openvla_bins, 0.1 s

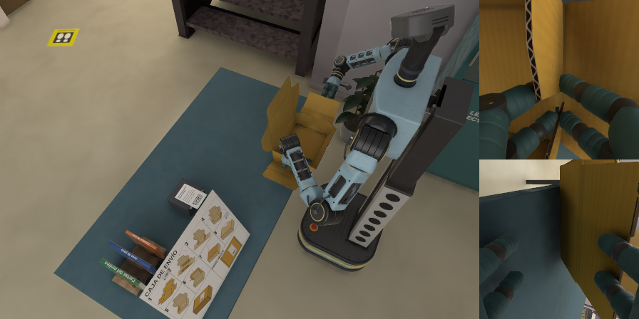R 429 -291 1695, -44 89 -12, -21 -23 -95, 65, tips 18 -41 131, 19 40 131, -19 40 131, -19 -40 131. L 233 20 1513, 16 37 91, -46 85 -26, 0, tips 19 6 130, 19 -8 130, -19 -7 131, -19 7 131. Base. Camera 2121, -4 -54 -84

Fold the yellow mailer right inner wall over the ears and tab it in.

125 130 121 128 128 128 157 128 128 128 128 128 128 128 128 128 128 128 128 128 128 128 128 128 128 0 128 128 128 128 128 128 128 128 128 128 128 128 128 128 128
